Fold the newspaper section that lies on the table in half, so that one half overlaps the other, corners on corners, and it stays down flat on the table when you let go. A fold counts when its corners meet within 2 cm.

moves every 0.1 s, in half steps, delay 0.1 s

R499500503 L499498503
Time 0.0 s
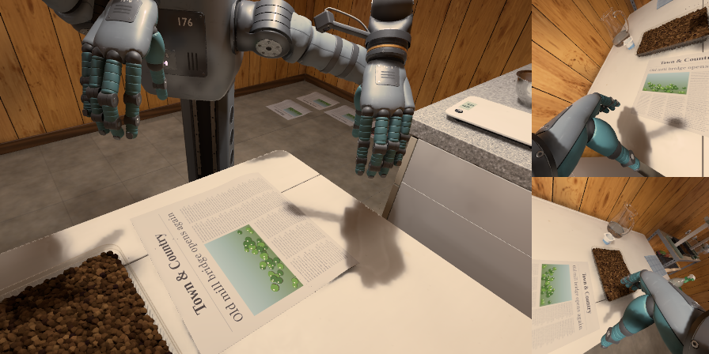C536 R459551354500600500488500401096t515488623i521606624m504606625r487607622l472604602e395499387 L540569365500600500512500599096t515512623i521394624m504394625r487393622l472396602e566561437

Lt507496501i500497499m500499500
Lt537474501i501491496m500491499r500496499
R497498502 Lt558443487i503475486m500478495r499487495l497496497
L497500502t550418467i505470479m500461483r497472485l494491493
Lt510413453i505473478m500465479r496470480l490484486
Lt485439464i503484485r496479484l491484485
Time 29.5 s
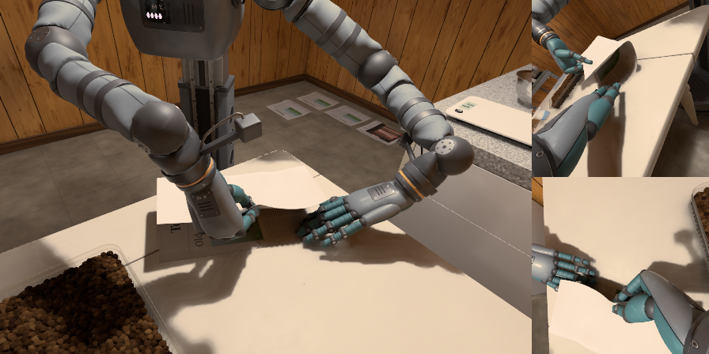C536 R496594351539559570519569431000t515539625i523549625m504548624r487547621l472549609e421542378 L545613358493600494599507509029t555396575i527358598m504346601r482355597l460376585e558554420

hold
Li499502502
hold
Lm502526521
hold
Li499501502
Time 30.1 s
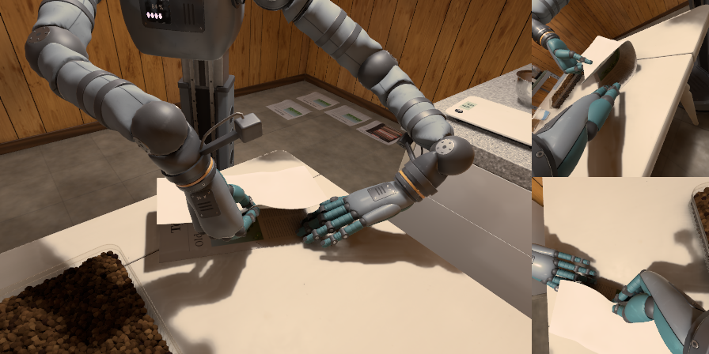C536 R496594351539559570519569431000t515539625i523549625m504548624r487547621l472549609e420542378 L545613358493600494599507509029t555396575i527358598m504346601r482355597l460376585e558554420

Li499501501m502526521
R499508498501504502500
R499520494503508501500 Lm502527521
R499532491504506500500e520500502 Li500500501
R499540491504502500500
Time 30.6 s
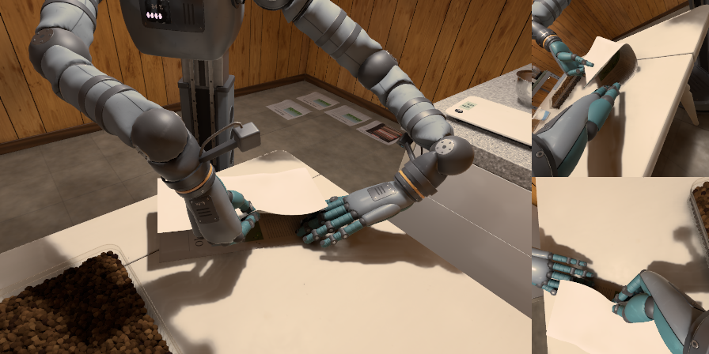C536 R496598350541558570517571432000t515539625i523549625m504548624r487547621l472549609e423543378 L545613358493600494599507509029t555396575i526358598m504346601r482355597l460376585e558554420

R500538493 Li500500499m502527522
R500534500 L505518509
R498520501 L501500509i500501500
L501482509i500501500
R498512504 L533484513501498486500i501497496
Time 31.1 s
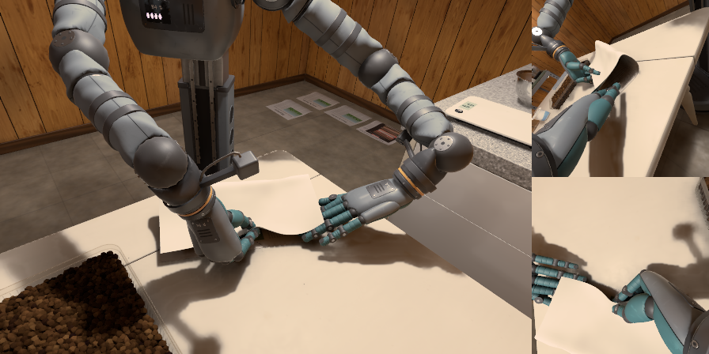C536 R497603349541557571517571432000t515539625i523549625m504547624r488543620l472549609e428543380 L544611358495600495599505509024t555396575i526360602m504353609r482355597l460376585e559553421

L572492520496496489500m503519513
L579484535496492489500m501519512
L563468549497488490500m501513508
L539444554499488494500m501501501
L516424551501490497500i500501500m499485490
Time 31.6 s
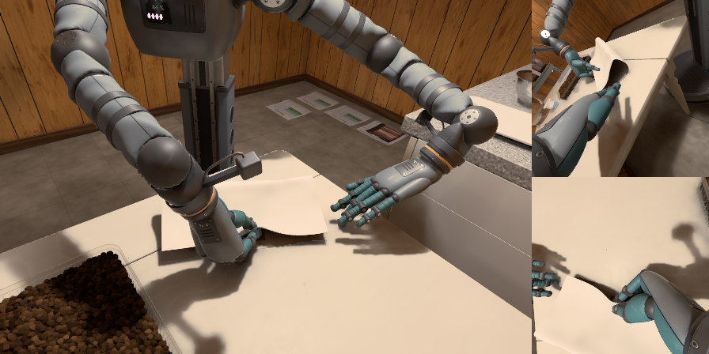C536 R497604349541558571517571432000t515539625i523548625m504546624r488543619l472549609e428543380 L561603368500600490599501517016t555396575i527359600m506371621r482355597l460376585e563547433

R493512504501500502500 L490420546i500497496m498479484
L466424541m498483485
L439444531m499491491
L421468519502500499500m500495495e490504531
L410488504
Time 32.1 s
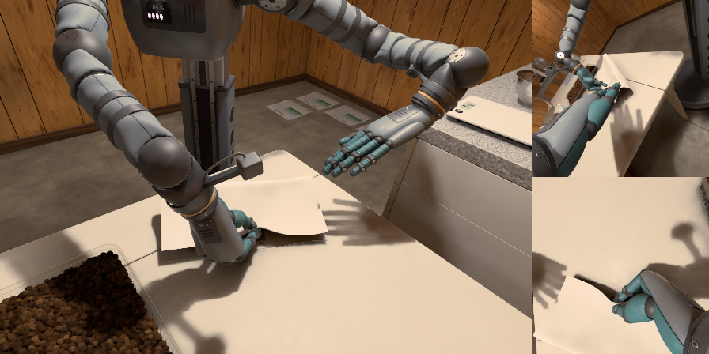C536 R497604349541558571517572432000t515539625i523549625m504546624r488543619l472549609e428543380 L550586377502600491598500519028t555396575i526359600m505348603r482355597l460376585e561547445

L405498493i500501500m500499499
L406504486i501497497
L405506484
L408518485
L414534488i500500499
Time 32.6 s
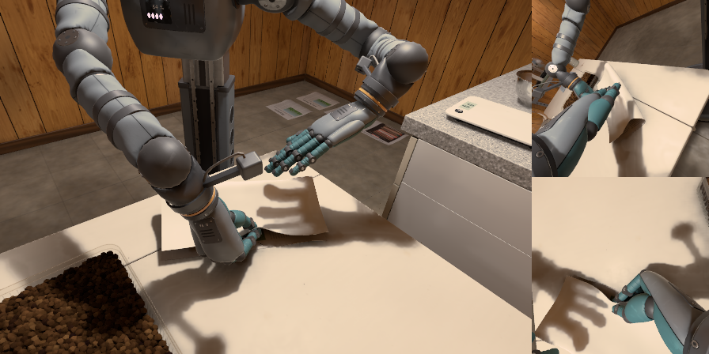C536 R497604349541558571517572432000t515539625i523548625m504546624r488543619l472549609e429543380 L527587374502600491598499519029t555396575i527358599m505347602r482355597l460376585e561548443

L438550497i500500499e501502486
L465562507i500500499
L483568519i500497496
L491564524
L494556525i500496495
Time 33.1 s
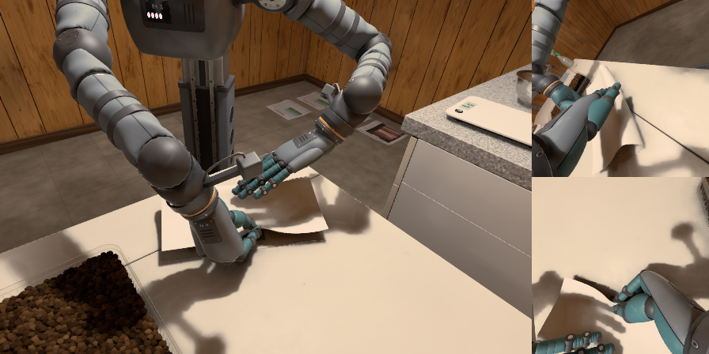C536 R497604349541558571516572432000t515539625i523548625m504546624r488543619l472549609e429543380 L515604376502600491598500519028t555396575i527359600m505347602r482355597l460376585e559551442

L495548524i499500499
L500544519i501499498
L505540513i501499497
L506528510i503499497
R492510502 Li504499496m503504505
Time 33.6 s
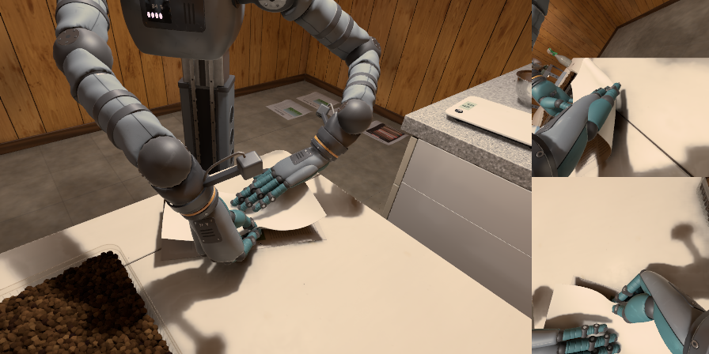C536 R497604349541558571516571432000t515539625i523548625m504546624r489542619l472549609e429543380 L515613379498599490598504520032t555396575i523355596m502342597r482355597l460376585e556554447

Li506499496m504506507
Li507500496m505507508r500501501
Lm505508510
Li503499497m506509511
Li500499499m506511512r501502502
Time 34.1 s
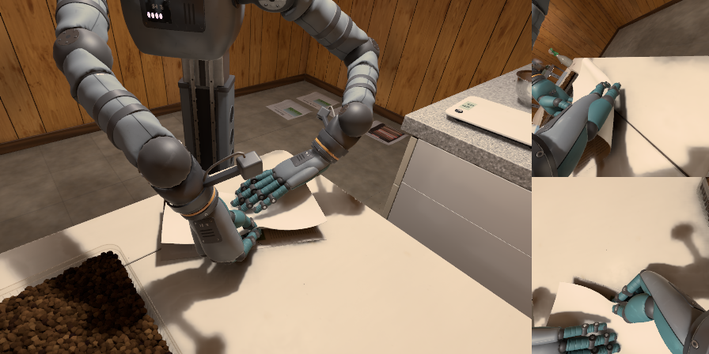C536 R497604349541558571517571432000t515539625i523549625m504546624r489542619l472549609e429543380 L515614379498599490598504521033t555396575i530354590m501342596r482354596l460376585e556554447

Li497502506m507512513
Lm508513514r501502502
Lm508513514r501502502
Li498503505m509514515
Li498504505m509514515
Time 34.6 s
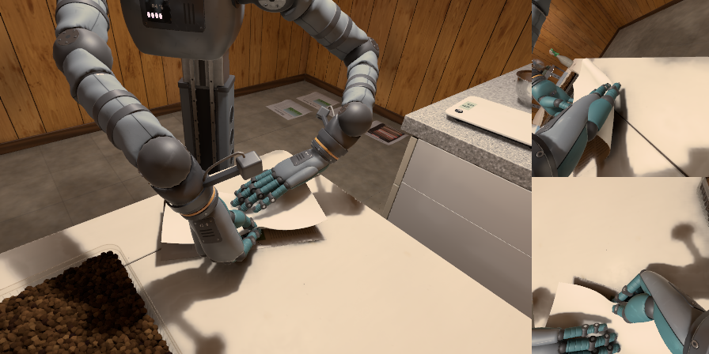C536 R497604349541558571517571432000t515539625i523549625m504546624r489542619l472549609e429543380 L514614379498599489598504521033t555396575i529354593m501343597r482355597l460376585e556554447

Li497504505m510515516
Lm510515516r501501501
Li497504505m510516515
Li497505505m511516515
Li496505505m511517515r501500500
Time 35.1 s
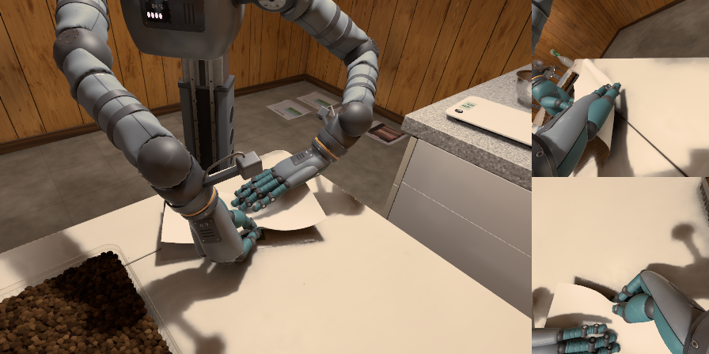C536 R497604349541558571517571432000t515539625i523549625m504546624r489542619l472549609e429543380 L514613379497599489598505521031t555396575i528355595m502345600r483356598l460376585e556554447

Li496505505m512517515r500499499
Lm512517515
Lr499499499
Lm513517516
Li495504505
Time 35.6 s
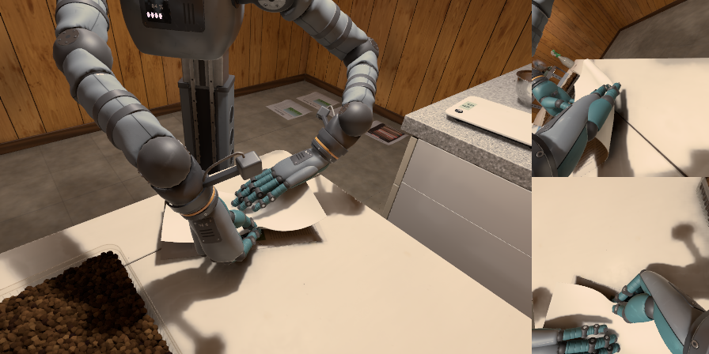C536 R497604349541558571517572432000t515539625i523549625m504546624r489542619l472549609e429543380 L514613379497599489598506521030t555396575i528357596m502346601r482355597l460376585e556554447

Lm514517516
Lm514518516
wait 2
Li494504504
Lm514518515
L504512507m515519515
L501498506
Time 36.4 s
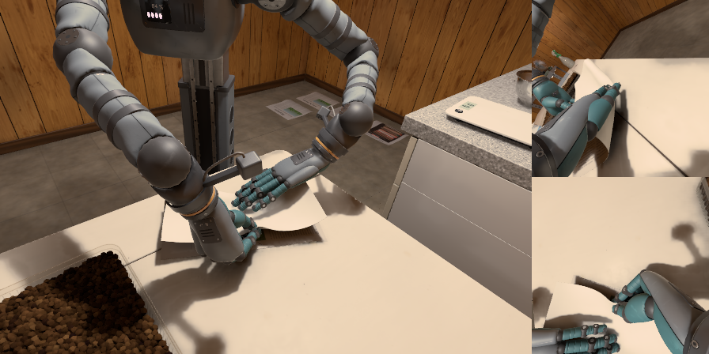C536 R497604349541558571517572432000t515539625i523549625m504546624r489542619l472549609e429543380 L514613379496599489598506521030t555396575i527357597m503346602r482355597l460376585e556554447

L499478505m514518515
L497452502
L489436493503504494500i502498498m509514510
L461450477500504504500i502497497m507508505
L434474467497502515500i502497497m499496497
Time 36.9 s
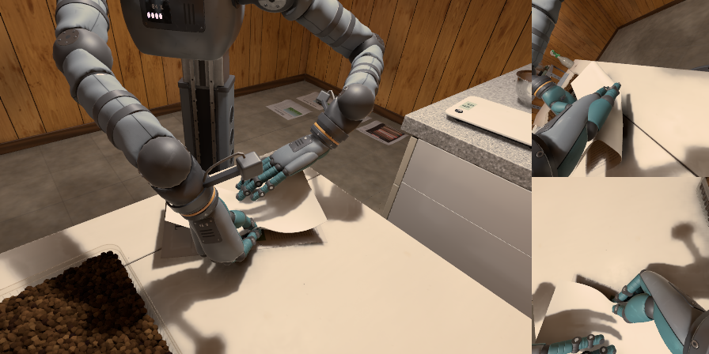C536 R497604349541558571516572432000t515539625i523549625m504546624r489542619l472549609e429543380 L513604378500600491598502520020t555396575i525360600m515364616r482355597l460376585e558551445

L421490465498500520500i501498498m493488491
L419496469497500523500m492487490
L419498469497500523500m491489491
L425504475496500521500m494492492
L454526492496500514500
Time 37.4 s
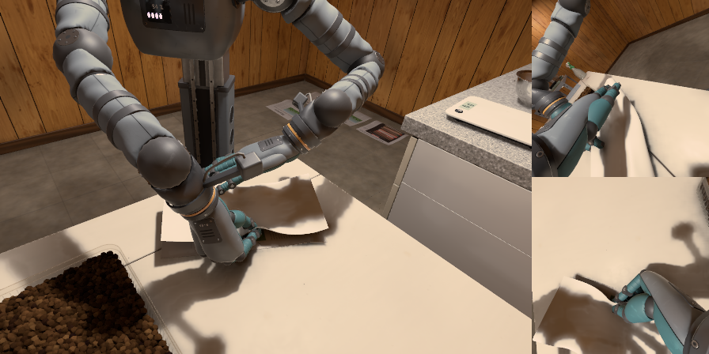C536 R497604349541558571517572432000t515539625i523549625m504546624r489542619l472549609e429543380 L490600368480597489596522519028t555396575i527357597m507350606r482355597l460376585e553561431

L482548508m499497497
L494556517
L496554521
L496548521
L496544521
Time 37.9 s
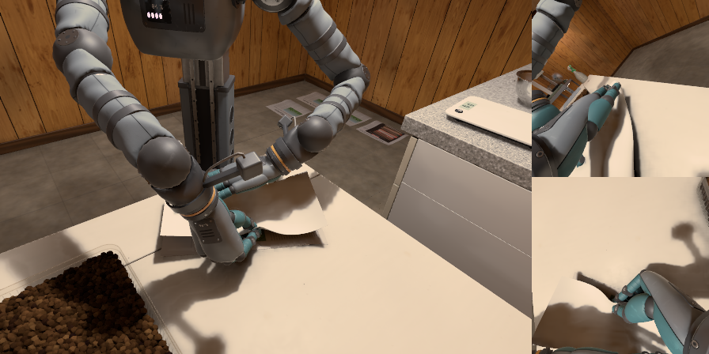C536 R497604349541558571516572432000t515539625i523549625m504546624r489542619l472549609e429543380 L485613370476596488595526519030t555396575i525356596m505346602r482355597l460376585e549566436

L499542514
L503540510i503502502
L501526506
Li504505505m500504505
Li505506507m500506507r500502503
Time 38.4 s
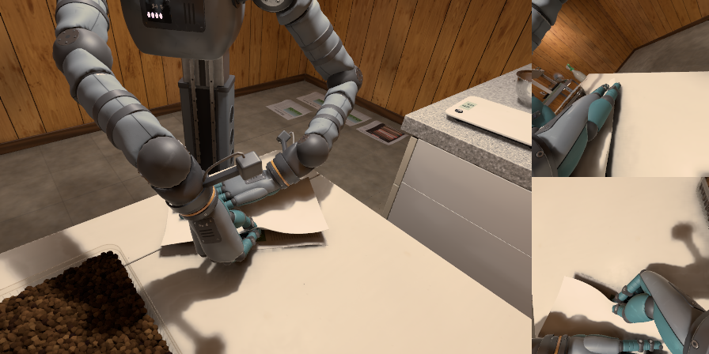C536 R497604349541558571516572432000t515539625i523549625m504546624r489542619l472549609e429543380 L485620372473595486594529520034t555396575i524353592m504342597r482354595l460376585e547567438

Li505507508m500507507
R493510504 Li506507509m500507508r501502503
Li506508509m500508509r501503503
Li506508509m500508510
Li506508509m500509510r500503503
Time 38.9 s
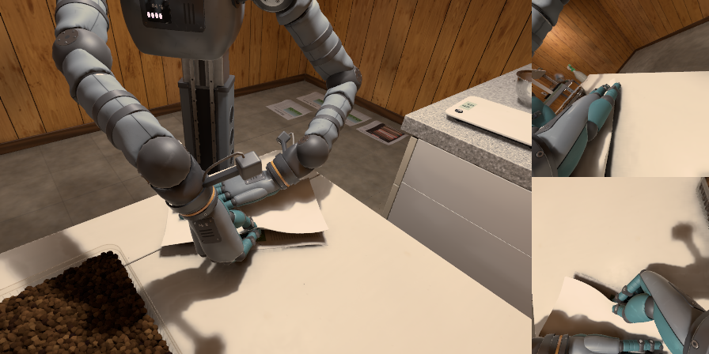C536 R497604349541558571516571432000t515539625i523548625m504546624r489542619l472549609e429543380 L485620372472595486593530520032t555396575i525354594m504344598r482354596l460376585e547567438

Li507509509
L501506506i507509509m500509510r500502503
L499490505i507509509m500509510
L502466503i507508508m499509509
L511434498502504492500r500500499
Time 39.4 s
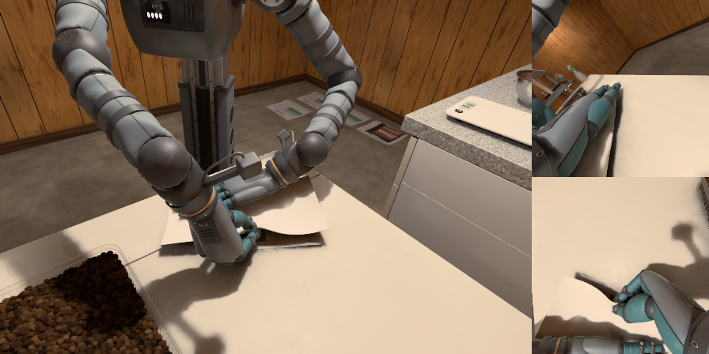C536 R497604349541558571516572432000t515539625i523548625m504546624r489542619l472549609e429543380 L485617372474596487594529520027t555396575i528359600m505350605r483357600l460376585e548566438

L533424497i503503503m499499499r500499498e534466491
L567444500501504497500i500500501m500494495r500498498e535460507
L592470506499506498500i496495496m500494494
L602484507499506498500i495494494m500496496
L603490509500506500500
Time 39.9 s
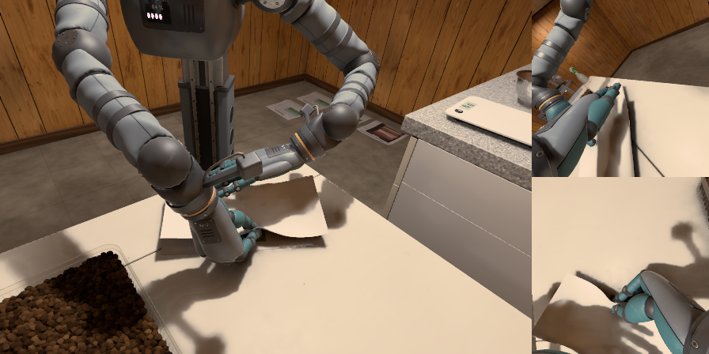C536 R497604349541558571516572432000t515539625i523549625m504546624r489542619l472549609e428543380 L501604373476596488595526516027t555396575i530360601m504348604r483355597l460376585e557556441

L604494511500506500500i498498497
L604496511500506500500
L605498513501506497500
L584506513501504497500
L542520512
